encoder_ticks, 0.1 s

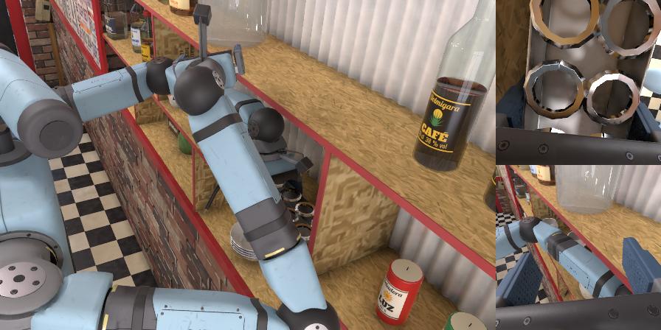R joints 80 27 -31 127 -114 67 20, 446 -64 601, 51 86 -7, 84 -48 24, 94. L joints 101 3 -90 82 -75 69 -11, 559 -168 299, 0 -40 -91, -100 -1 0, 90. Torso joints 319. Camera 120 -773 878, 43 72 -55, 88 -48 6
2960,2356,1694,3489,752,2815,2276,94,3193,2087,1027,2984,1195,2833,1919,90,319

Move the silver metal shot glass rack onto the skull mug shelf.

2960,2356,1694,3489,752,2815,2276,94,3183,2074,1031,2919,1201,2845,1867,71,319
